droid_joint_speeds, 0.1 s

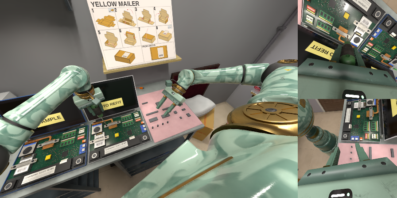R joints 59 88 -77 116 -71 65 80, 333 -295 163, 0 71 -71, 100 -1 0, 49. L joints 78 1 -72 64 109 -121 -79, 520 -16 172, 0 0 -100, 0 100 0, 33. Torso joints 398. Base. Head -36 46. Camera 111 -48 587, 56 -41 -72, -59 -81 0

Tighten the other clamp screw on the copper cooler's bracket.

[0.00, 0.01, 0.00, 0.01, 0.01, -0.01, -0.01, 0.56, 0.17, 0.00, -0.02, 0.05, 0.22, -0.15, 0.22, 0.79, 0.001, 0.000, 0.000, 0.00, 0.00, 0.00]
